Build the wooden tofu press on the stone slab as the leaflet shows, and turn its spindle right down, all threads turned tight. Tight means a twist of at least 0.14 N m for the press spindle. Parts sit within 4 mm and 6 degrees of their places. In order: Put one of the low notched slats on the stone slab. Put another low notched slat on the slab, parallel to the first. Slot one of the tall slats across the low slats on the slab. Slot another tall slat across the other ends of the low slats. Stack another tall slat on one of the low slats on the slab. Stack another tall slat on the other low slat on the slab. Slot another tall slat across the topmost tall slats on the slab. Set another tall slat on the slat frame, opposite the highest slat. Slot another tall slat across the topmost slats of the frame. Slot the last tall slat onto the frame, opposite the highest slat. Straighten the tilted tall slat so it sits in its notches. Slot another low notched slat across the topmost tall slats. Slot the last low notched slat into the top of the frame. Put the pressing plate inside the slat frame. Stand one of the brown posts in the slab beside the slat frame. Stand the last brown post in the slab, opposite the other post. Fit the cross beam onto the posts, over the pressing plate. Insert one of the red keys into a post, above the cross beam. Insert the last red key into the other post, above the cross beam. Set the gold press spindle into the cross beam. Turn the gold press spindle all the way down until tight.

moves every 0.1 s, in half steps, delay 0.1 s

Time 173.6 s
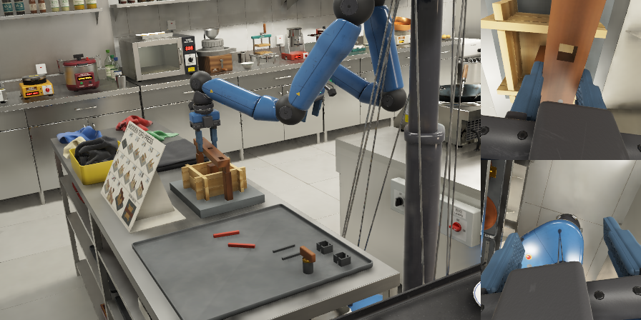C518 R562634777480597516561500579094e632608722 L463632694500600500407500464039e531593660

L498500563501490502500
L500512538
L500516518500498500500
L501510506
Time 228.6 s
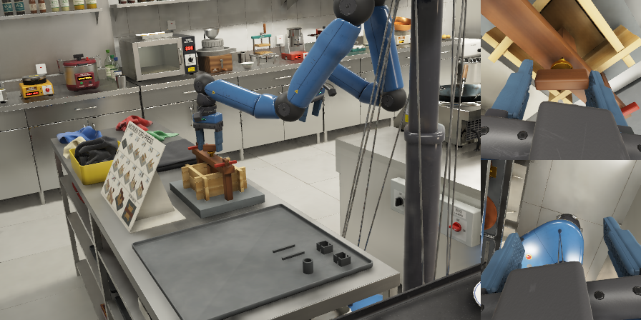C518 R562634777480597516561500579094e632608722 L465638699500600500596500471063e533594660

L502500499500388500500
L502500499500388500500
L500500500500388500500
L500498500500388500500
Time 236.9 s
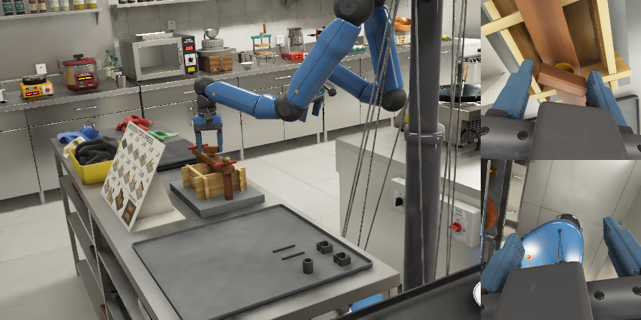C518 R562634777480597516561500579094e632608722 L465639699500600500599500514063e533595660

L500500500499388498500
L500498500500388500500
L502500499500388500500
L502500499500388500500
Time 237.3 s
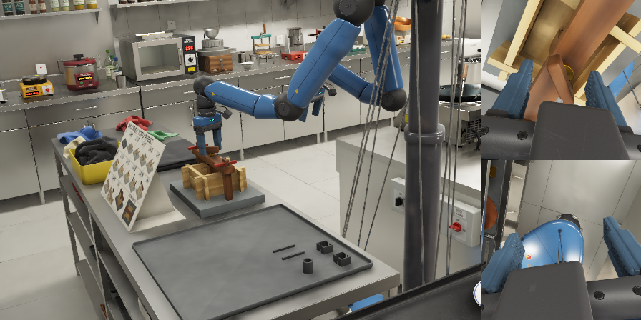C518 R562634777480597516561500579094e632608722 L465639699501600500555500584063e533594660

L502500499500388500500
L500498500500388500500
L500498500500388500500
L500500500500388500500
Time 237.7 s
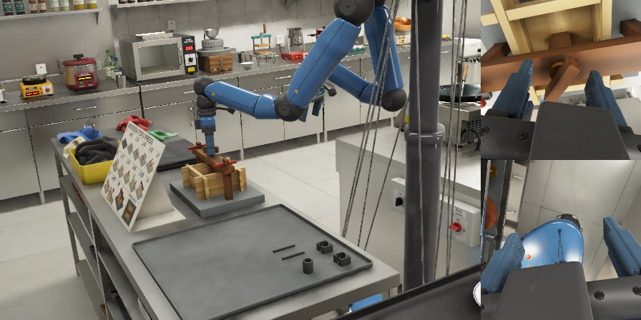C518 R562634777480597516561500579094e632608722 L465639699501600500472500596063e533594660

L500500500500388500500
L500500500500388500500
L500498500500388500500
L500498500500388500500
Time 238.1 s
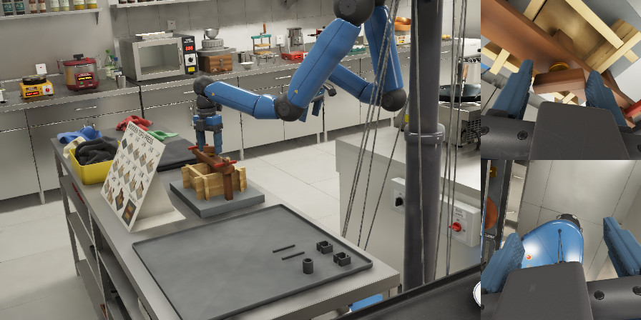C518 R562634777480597516561500579094e632608722 L465639699501600500409501542063e533594660

L501500502500388500500
L501500502500388500500
L500500500500386500500
L500498500498394501460
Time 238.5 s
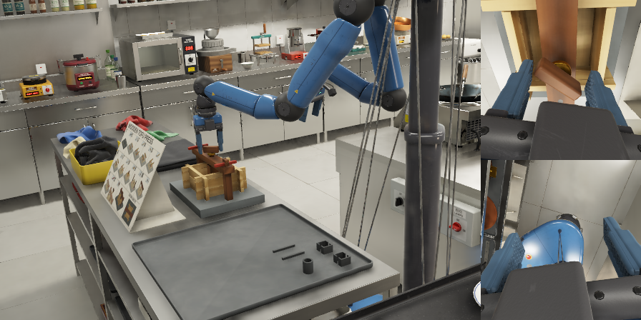C518 R562634777480597516561500579094e632608722 L465639699501600501409501458063e533595660

L502498499498436501460
L500500500500478500460
L500500500
hold
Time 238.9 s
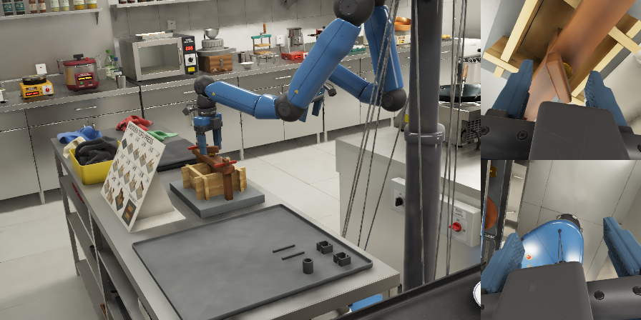C518 R562634777480597516561500579094e632608722 L465639699500600500433500426056e533594660

L500500500500502500460
L500500500500500500466
hold
hold
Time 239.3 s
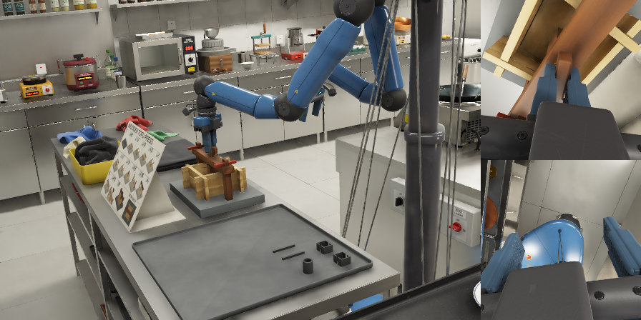C518 R562634777480597516561500579094e632608722 L465639699500600500433501426013e533594660

hold
L502500499500502500500
L502500499500506500500
L500502500500514500500
L500502500500530500500
